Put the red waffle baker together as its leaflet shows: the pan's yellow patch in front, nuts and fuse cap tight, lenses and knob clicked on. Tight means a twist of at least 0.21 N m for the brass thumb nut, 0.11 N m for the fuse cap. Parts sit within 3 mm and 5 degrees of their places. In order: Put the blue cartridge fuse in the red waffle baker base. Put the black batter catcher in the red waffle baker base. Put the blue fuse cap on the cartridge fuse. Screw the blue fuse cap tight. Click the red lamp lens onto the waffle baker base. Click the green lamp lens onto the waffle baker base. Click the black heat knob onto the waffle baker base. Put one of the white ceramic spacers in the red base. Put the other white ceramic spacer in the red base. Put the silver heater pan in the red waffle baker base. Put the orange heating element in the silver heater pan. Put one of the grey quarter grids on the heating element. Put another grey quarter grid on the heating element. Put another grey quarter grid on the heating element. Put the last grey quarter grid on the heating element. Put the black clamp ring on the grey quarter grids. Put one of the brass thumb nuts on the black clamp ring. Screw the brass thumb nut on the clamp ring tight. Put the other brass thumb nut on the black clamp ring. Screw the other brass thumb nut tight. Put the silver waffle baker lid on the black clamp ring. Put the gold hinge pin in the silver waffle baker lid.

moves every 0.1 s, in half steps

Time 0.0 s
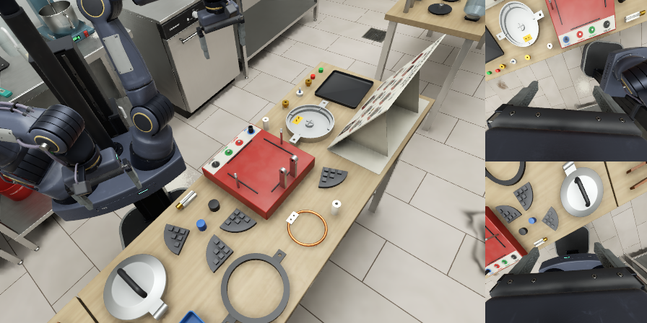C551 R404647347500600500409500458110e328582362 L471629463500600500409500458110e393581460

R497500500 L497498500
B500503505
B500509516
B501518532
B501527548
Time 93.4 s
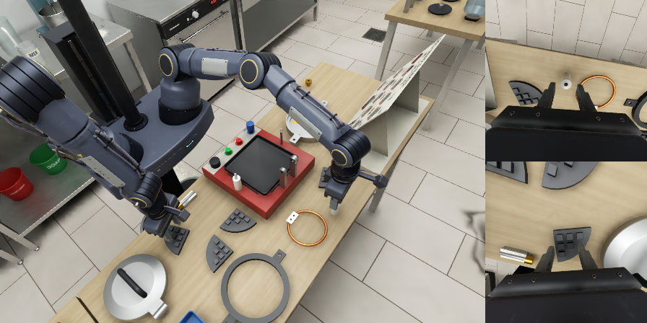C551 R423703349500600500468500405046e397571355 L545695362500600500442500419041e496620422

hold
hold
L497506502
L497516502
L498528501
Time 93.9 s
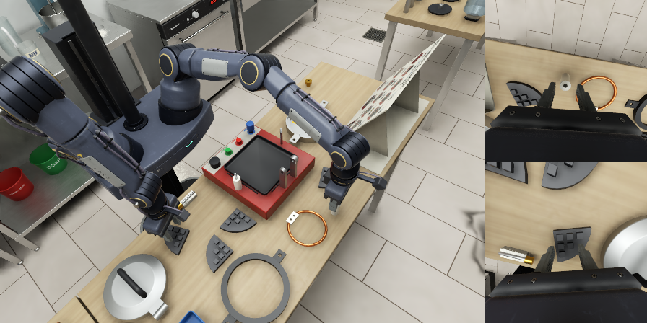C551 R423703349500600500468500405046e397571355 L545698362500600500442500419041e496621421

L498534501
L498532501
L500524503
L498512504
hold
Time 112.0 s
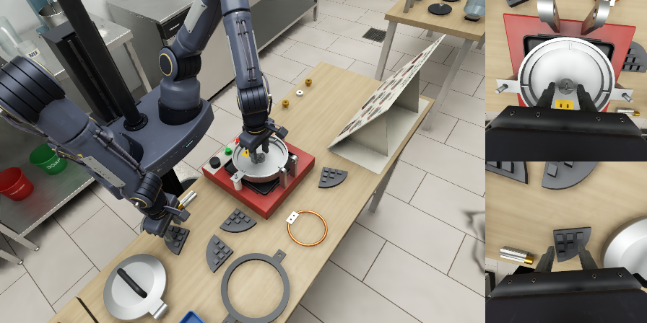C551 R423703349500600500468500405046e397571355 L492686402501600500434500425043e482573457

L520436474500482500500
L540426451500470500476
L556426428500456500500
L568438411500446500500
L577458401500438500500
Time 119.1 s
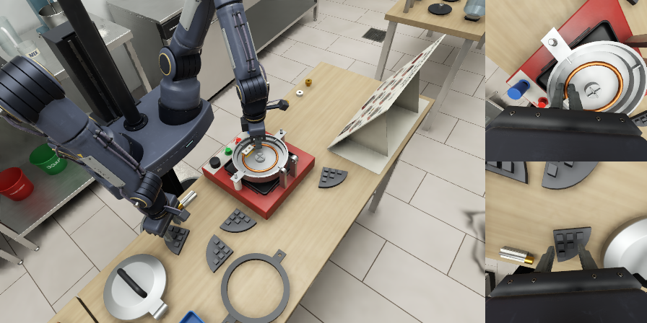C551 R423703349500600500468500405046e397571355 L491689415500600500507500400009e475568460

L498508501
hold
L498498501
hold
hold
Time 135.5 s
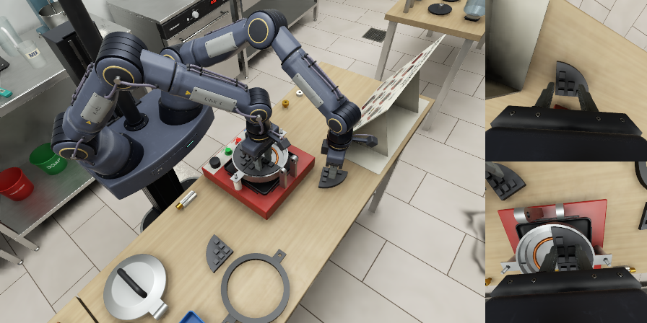C551 R494683390500600500433500425034e427582386 L549703395500600500467500406046e503604444

R497506500
R497506500
R497504500
R497498500
hold
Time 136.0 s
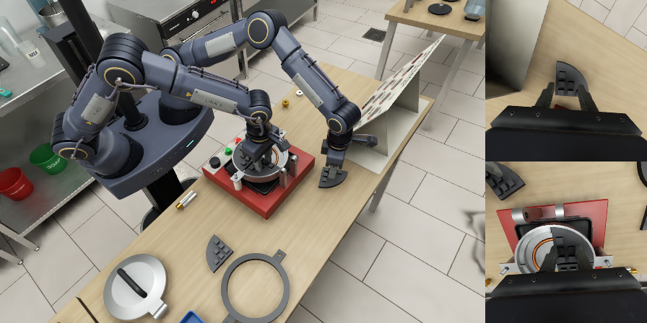C551 R494684390500600500433500425034e428582386 L549703395500600500467500406046e503604444

hold
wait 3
R496498501500500500510
R496498501500500500506
hold
hold
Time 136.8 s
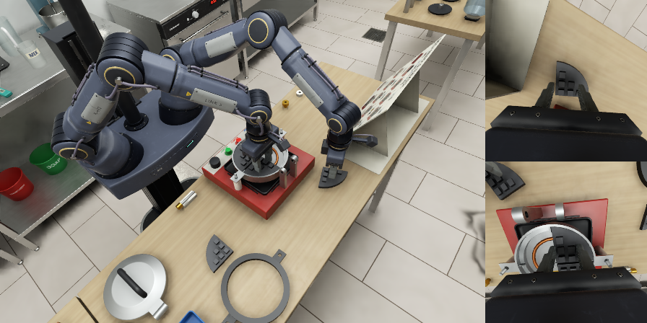C551 R494684391500600500433500425040e428582386 L549703395500600500467500406046e503604444

R497490500 L497502500
R497474500 L497512500
R493464491499492498500 L497520500
R482466474499480498500 L497522500
R465476446500460500505 L497518500500500500460
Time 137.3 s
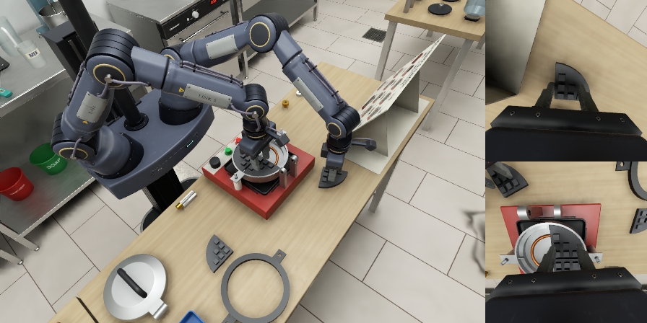C551 R492677387501600499441500419040e424579385 L549708395500600500467500406046e503606443

R447490417501440502500 L497508500500500500460
R434496397501424502500 L497500500500500500460
R428498386500416500500
R425506386500412500500 L498498501500500500465
R429520390500414500500
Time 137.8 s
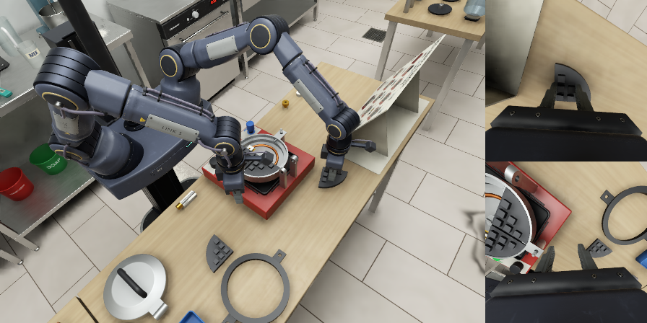C551 R475678359501600500508500400045e411574364 L549709395499600500467500406034e504607443

R432540393498418501500
R437566400498424501500
R444582412500432500500
R451586421500440500500
R458578437500452500500
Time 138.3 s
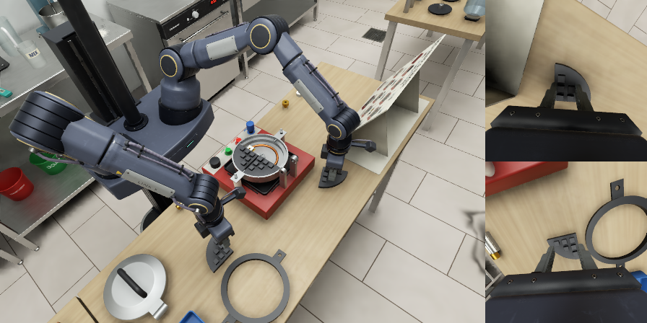C551 R461694337500600500562500421045e404582345 L549709395499600500467500406034e504607443

R471560459500468500500
R486534483499484498500
R495514494
hold
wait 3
R500498503
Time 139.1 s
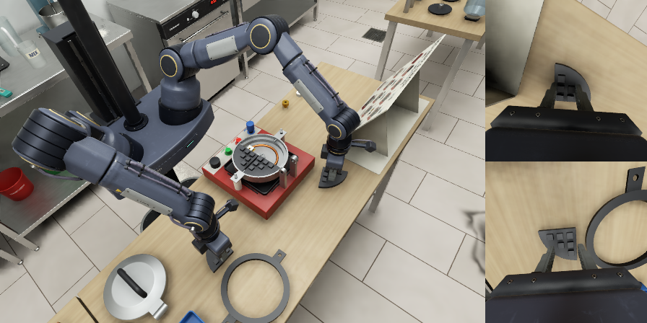C551 R457703332500600500573500432045e404587340 L549709395499600500467500406034e504607443

hold
hold
hold
L497480500
L497458500
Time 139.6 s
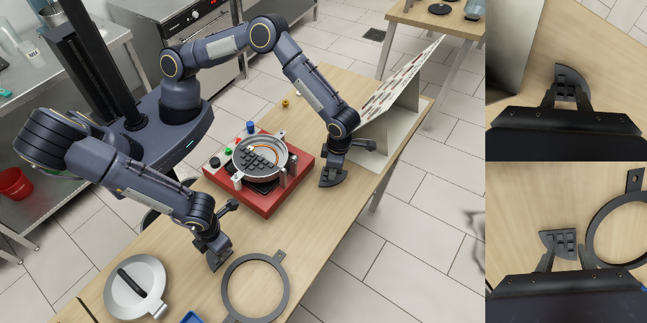C551 R458703332500600500573500432045e404587340 L549706395499600500467500406034e503607443

L498424501
L498396501
L497372500
L493368501500496500500
L475378504500482500500
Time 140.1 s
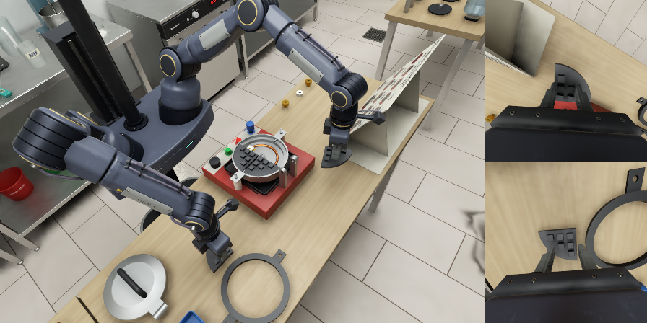C551 R458703332500600500573500432045e404587340 L548678395500600500469500405034e497593447

L451398508500464500500
L418432516500444500500
L396468520500428500500
L386488523500420500500
L386496523498418501500e443446527
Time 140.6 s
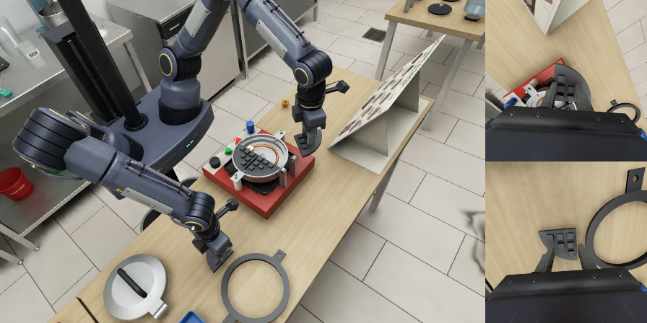C551 R458703332500600500573500432045e404587340 L525666400500600500527500404034e482574454

L386502523500418503500e445454528
L392510524500422503500
L412530518501438502500
L439550513500456500500
L469552506500476500500
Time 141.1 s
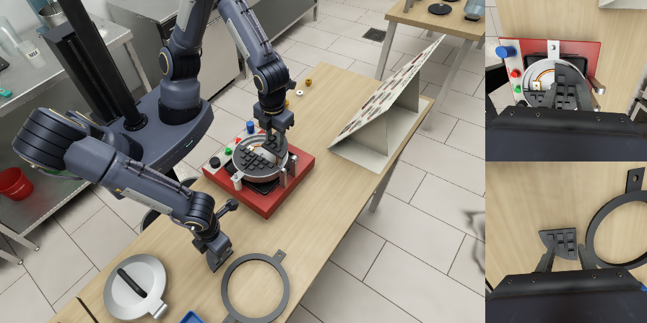C551 R458703332500600500573500432045e404587340 L503674404500600499574500432034e472566457

L490544503
L498522501
R498498501 L498506501
hold
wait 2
L500500503
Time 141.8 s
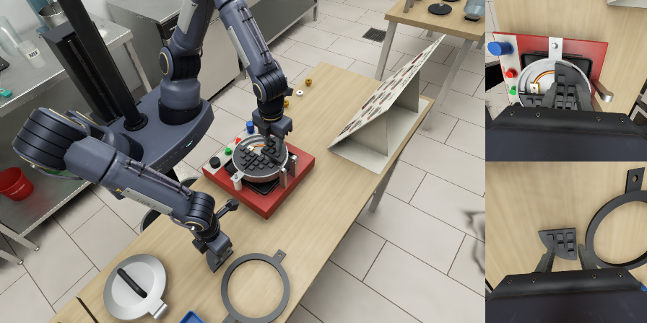C551 R458703332500600500573500432045e404587340 L502679404500600499575500434034e473567455

L500502503
L498504501
L498506501
L498508501
L498508501
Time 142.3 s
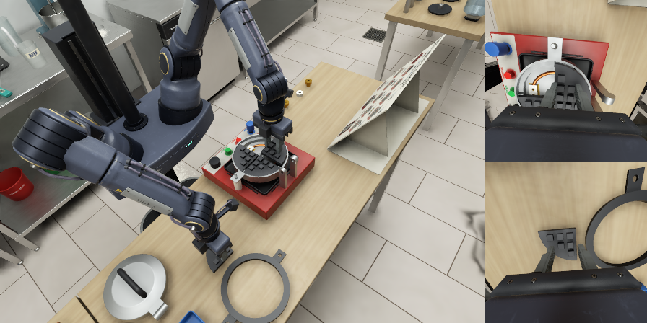C551 R458703332500600500573500432045e404587340 L503681404500600499575500434034e474568454

L498504501
L500504503
L498504501
L498506501
L498506501
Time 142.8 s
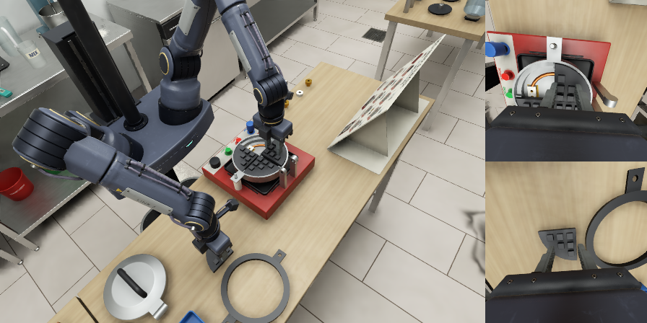C551 R458703332500600500573500432045e404587340 L503683404500600499575500434034e474569453

L498506501
L498506501
L498504501
L498498501
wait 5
L498498501500500500510
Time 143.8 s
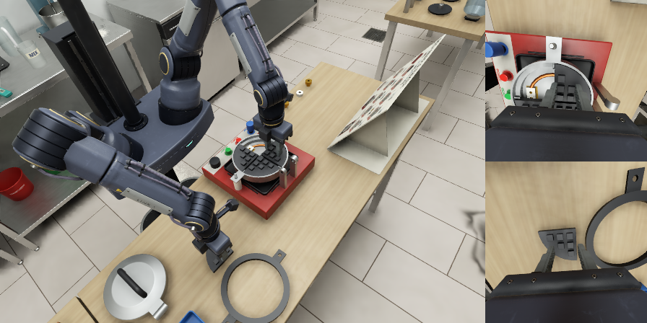C551 R458703332500600500573500432045e404587340 L503684404500600499575500434034e475569452

L498498501498500501506
hold
L498498501500500500500
hold
R498506501 L498488501
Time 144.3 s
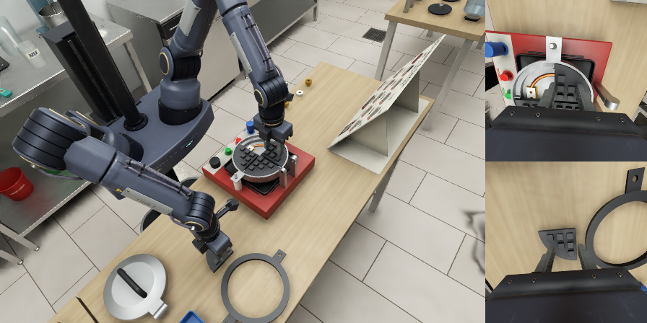C551 R458703332500600500573500432045e404587340 L503684404499600499575500434040e475569452

R498514501 L500472503
R498522501 L505462516500496500500
R498524501500500500460 L512466539500492500500
R497518502500500500460 L525474574500484500500
R498506501500500500460 L539482604500476500503
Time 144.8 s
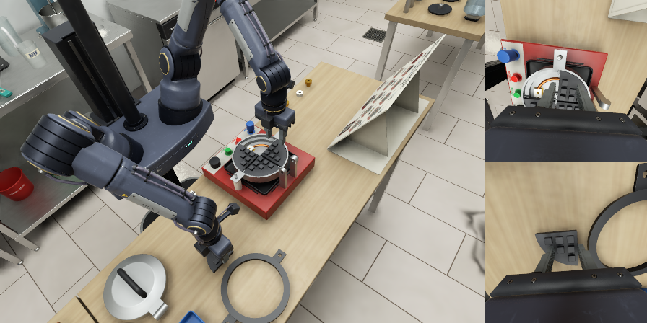C551 R458708332500600500573500432045e407590339 L506677412499600499579500438040e472566460

L546486624500472500500
L549490630500470500500
R498500501500500500465 L547492631503470500500
L548492633503470500500
L550494631502468499500
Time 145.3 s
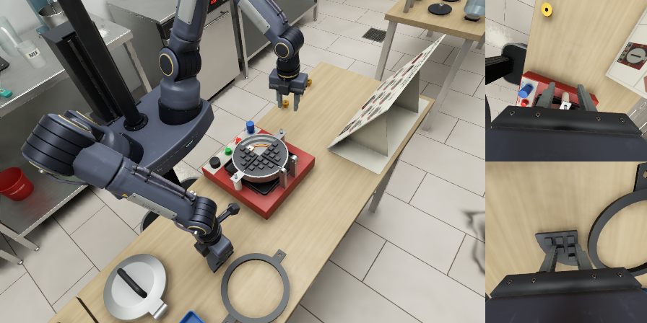C551 R458708332500600500573500432034e407590339 L519674445499600499592501461043e469563476

L549498634502468499500
L548506633502470499500
L547516628500470500500
L547534628500470500500
L544550621502472499500
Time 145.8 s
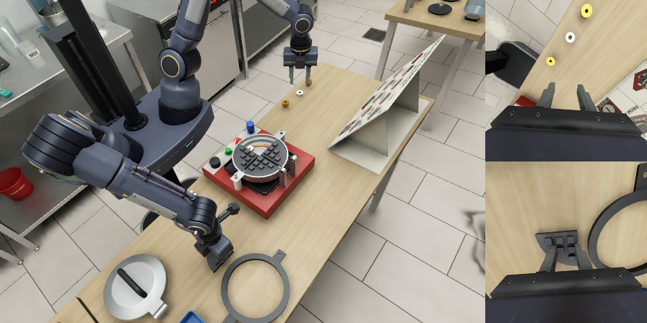C551 R458708332500600500573500432034e407590339 L532678479499600499599501488043e474567482

L544564618502474499500
L542570615502474499500
L540570609502474499500e567566534
L536566601502476499500
L527556580502480499500
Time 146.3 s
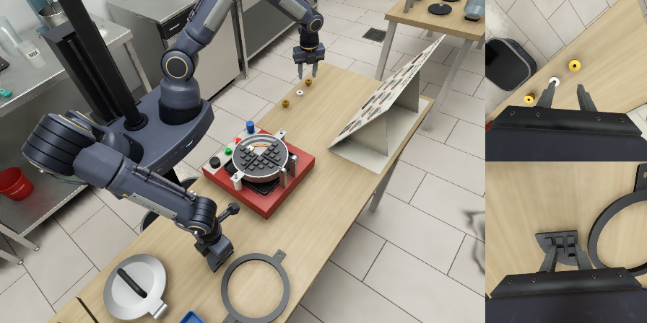C551 R458708332500600500573500432034e407590339 L543695508499600500599501512043e491582488

L517542548500488497500
L506522518
L501508504
hold
hold
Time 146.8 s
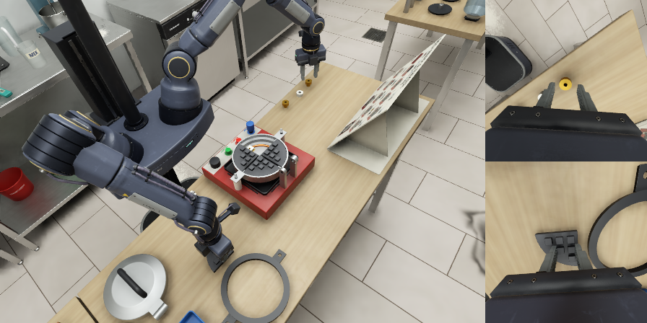C551 R458708332500600500573500432034e407590339 L546702515500600500599500517043e495588491

hold
L497498500
hold
R496500498
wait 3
R497484500
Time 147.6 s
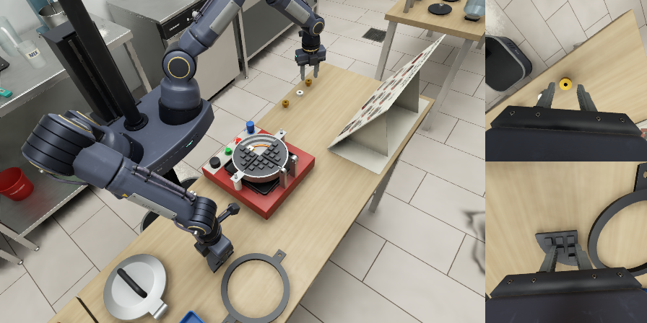C551 R458708332500600500573500432034e406590339 L546702515500600500599500517043e495588491

R497462502500502500500
R501424512499506498500
R507394522499512498500
R510376533500518500500
R513374543501524502500
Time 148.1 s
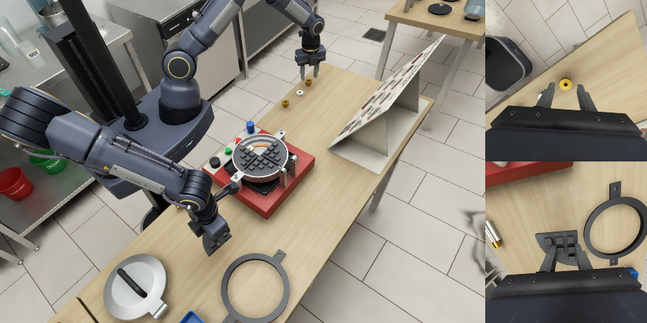C551 R459689336501600500567499426034e399579345 L546702515500600500599500517043e495588491

R522386564500534500500
R531410585500546500500
R540444609502558499500
R544474621502566499500
R546494627502568499500
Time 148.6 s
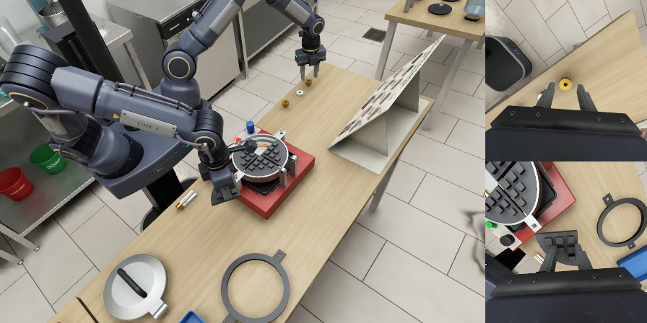C551 R469669363501600499523499403034e400570360 L546702515500600500599500517043e495588491

R546498624502568499500
R546502627502570499500
R546508629502572499500
R545514625502570499500
R545518625502568499500
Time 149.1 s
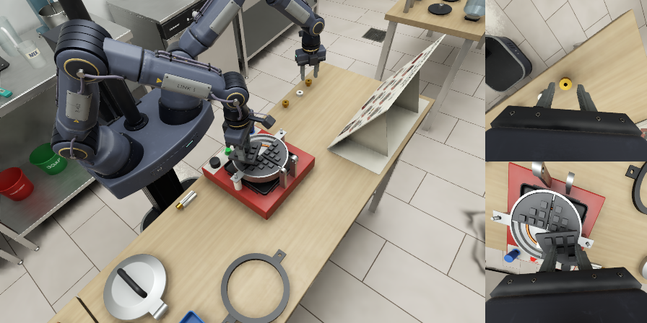C551 R481671393501600500467500406034e414571381 L546702515500600500599500517043e495588491

R540520609502560499500
R532520592502550499500
R519524556502534499500
R507526525500516500500
R501516507
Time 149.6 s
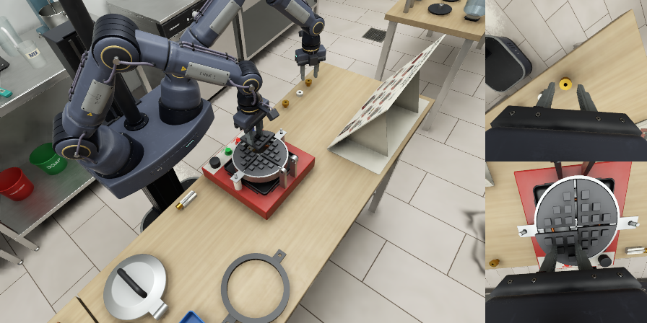C551 R489678412500600500434500425034e423577396 L546702515500600500599500517043e495588491

hold
hold
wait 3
R496500498
R496504498499502498500
R497506500
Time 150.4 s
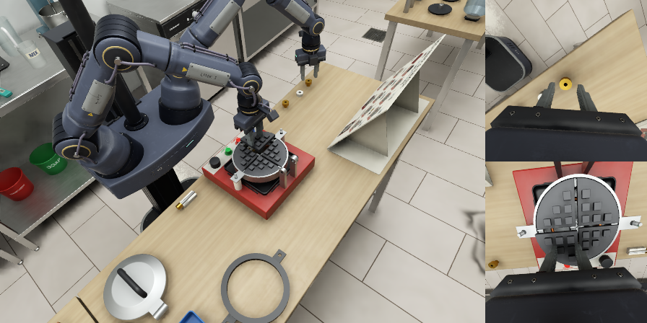C551 R489679413501600499434500425034e424578396 L546702515500600500599500517043e495588491

R498506501
R497508500
R497508500
R497506500
R497504500
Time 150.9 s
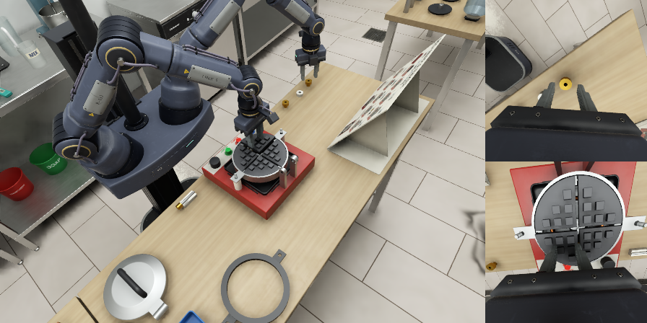C551 R489682413501600499433500425034e425579397 L546702515500600500599500517043e495588491

R497504500
R497506500
R497506500
R497506500
R497506500
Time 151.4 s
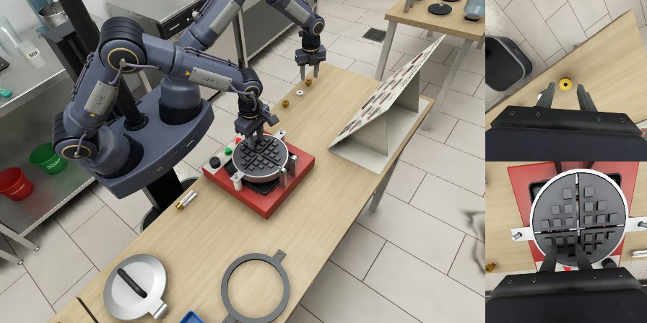C551 R489684413501600499433500425034e426580397 L546702515500600500599500517043e495588491

R497506500
R497498500
hold
hold
R497498500
hold
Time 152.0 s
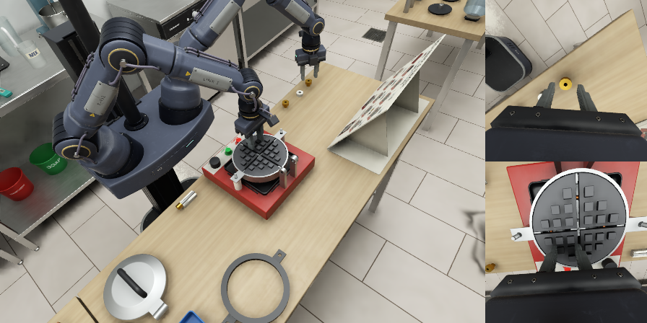C551 R489684413501600499433500425034e426580397 L546702515500600500599500517043e495588491

hold
R497498500500500500510
R497500500500500500506
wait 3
R497488500
R497472500
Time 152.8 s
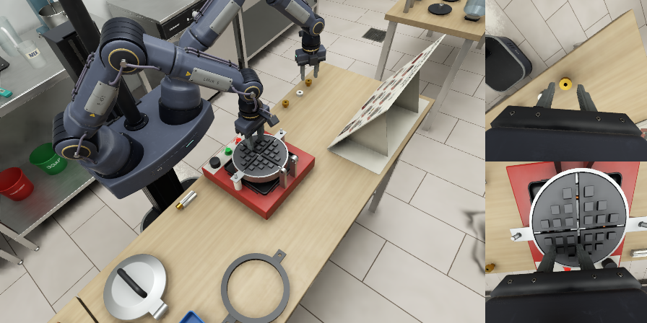C551 R489683413500600499433500425040e426580397 L546702515500600500599500517043e495588491

R494462487500502500500
R487464467500506500500
R479472435500516500500
R472482403500524500490
R467488381500528500500
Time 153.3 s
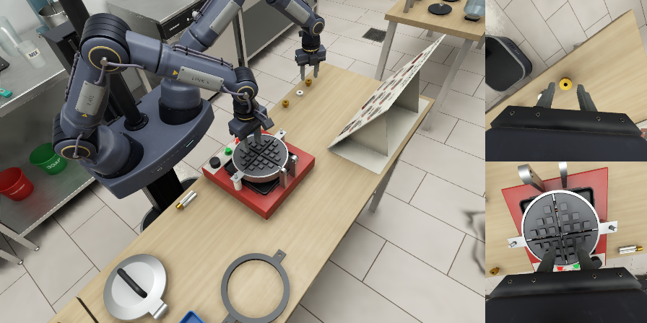C551 R486676404501600499428500431040e420574391 L546702515500600500599500517043e495588491

R466488372502530499500
R464490370500530500500
R463492369500530500500
R465496375500528500500
R464500370500530500500
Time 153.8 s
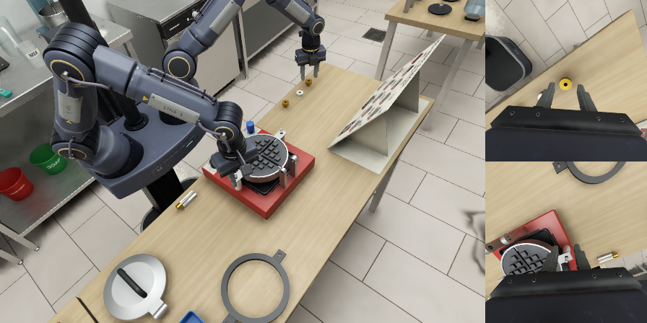C551 R478674370501600500412501452030e412571376 L546702515500600500599500517043e495588491

R466510372500530500500
R467524374500530500500
R466542379500528500500
R469560389500526500500
R470572394500524500500
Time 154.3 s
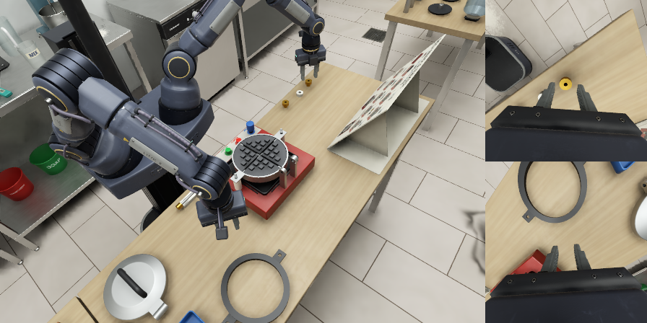C551 R468682335500600500402501479030e412576362 L546702515500600500599500517043e495588491

R473578394500524500500
R475576403500524500500
R473574407498522501500
R478560430499516498500
R487544457499510498500
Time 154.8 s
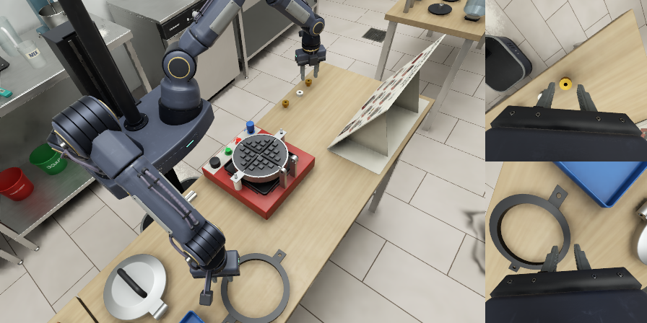C551 R463700312500600501400500498030e417591347 L546702515500600500599500517043e495588491

R495524484
hold
R497502500
hold
hold
R497506500
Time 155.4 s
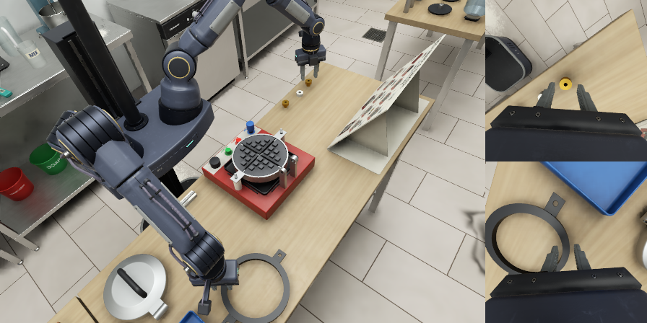C551 R462705309500600500400500500030e417593346 L546702515500600500599500517043e495588491

R497516500
R497526500
R497528500
R497520500
hold
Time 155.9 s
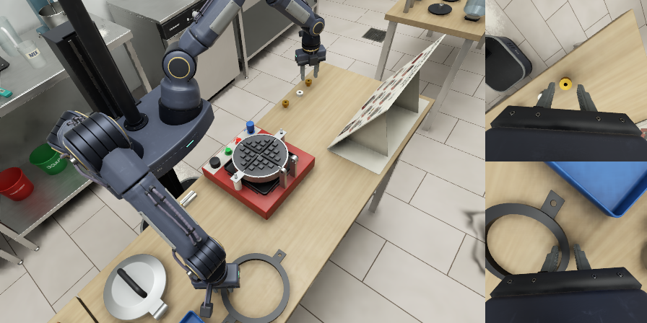C551 R462711308500600500400500500030e419597344 L546702515500600500599500517043e495588491

R500500500
R498498501500500500469
hold
hold
hold
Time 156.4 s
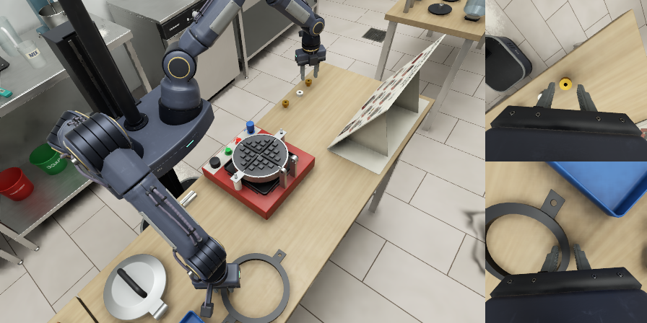C551 R462711309500600500400500500030e419597344 L546702515500600500599500517043e495588491

hold
hold
R497500500
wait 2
R497480500
R498456504
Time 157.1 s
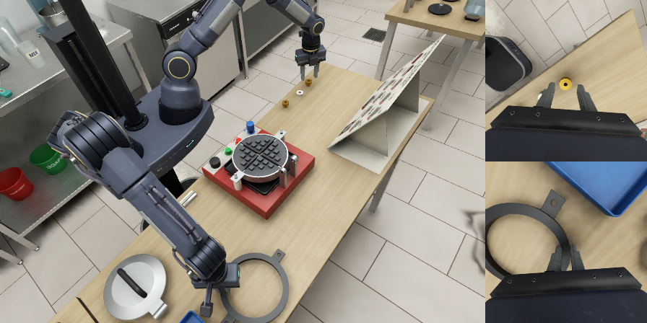C551 R461710309499600500400499500016e419596345 L546702515500600500599500517043e495588491

R502420519
R502392539
R502376554
R502376564
R505384580
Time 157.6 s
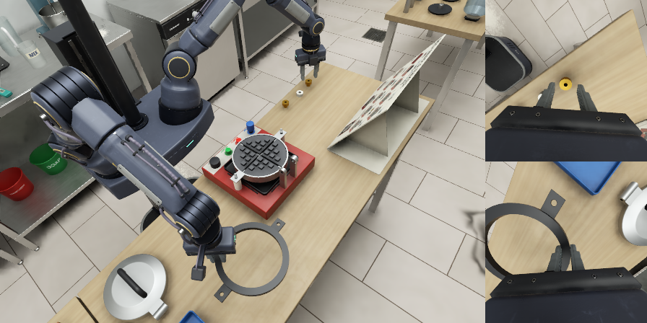C551 R463681321500600500400500500016e411579356 L546702515500600500599500517043e495588491

R507398596
R509428618502502499500
R510460632
R510484639
R510494642
